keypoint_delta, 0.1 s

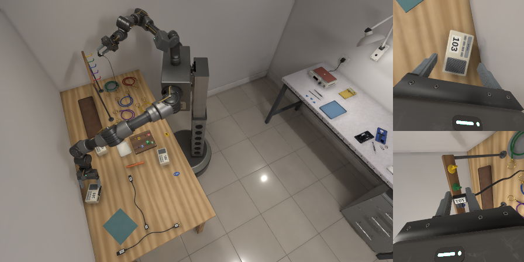R -666 991 1348, -82 56 -13, 51 81 27, 33. L -637 1358 466, 2 88 -47, -100 0 -3, 95. Base. Camera 1450, 3 83 55, 100 -3 0

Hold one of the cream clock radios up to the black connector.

R500500500517527509483473491 L500500500 B500500500
